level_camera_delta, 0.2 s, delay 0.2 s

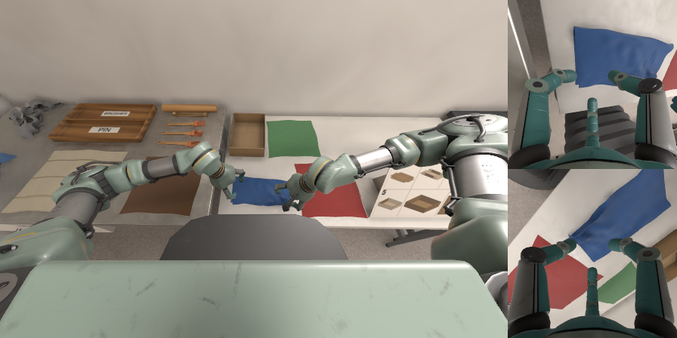R 129 586 267, -20 96 22, -30 -27 91, 56, tips 0 -36 147, 31 18 147, -31 18 147. L -81 604 312, 26 96 13, 80 -29 52, 54, tips 0 35 147, 31 -17 147, -30 -17 147. Base. Head 0 57. Camera 1494, 0 84 54, 100 0 0

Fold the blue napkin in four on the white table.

R483497500505462496501t500500500i501500500m500500500 L504511528485465508501t500500500i500500500m500500500 B500500500
